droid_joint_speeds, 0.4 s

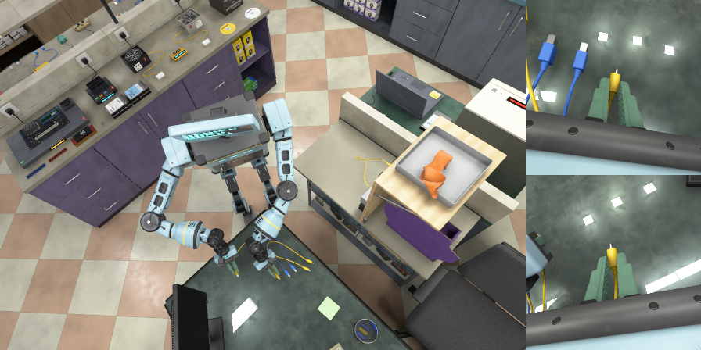R joints 86 47 -86 109 29 -59 67, 577 -195 87, 66 11 -74, 16 -99 -1, 12. L joints 84 -8 -87 48 19 -73 92, 645 -15 16, 63 24 -74, 36 -93 0, 13. Torso joints 438. Base. Camera 975 64 1677, -47 2 -88, 30 94 -14

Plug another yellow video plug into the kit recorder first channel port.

[0.02, 0.01, 0.01, 0.04, 0.02, -0.04, 0.00, 1.00, 0.02, 0.02, 0.01, 0.06, 0.01, -0.04, -0.01, 1.00, 0.000, 0.000, 0.000, 0.000]
